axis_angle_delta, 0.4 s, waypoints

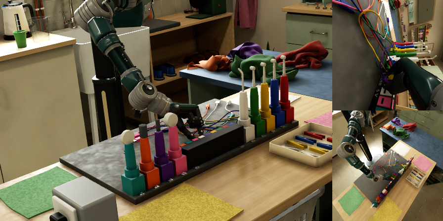R 373 -620 64, 53 -29 -79, 59 80 10, 5, tips 15 32 124, 16 59 125, 7 46 63, -10 43 55, -22 42 50. Base. Camera 585 -2125 710, -19 92 -34, 98 17 -8

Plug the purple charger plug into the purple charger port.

position: 0.2 -0.2 -0.1; gripper: 0.0; thumb: 0.2 1.2 -0.4; index: 0.2 -1.2 -0.4; middle: 0.0 0.0 0.0; ring: 0.0 0.0 0.0; little: 0.1 0.0 0.0
base: 0.0 0.0 0.0
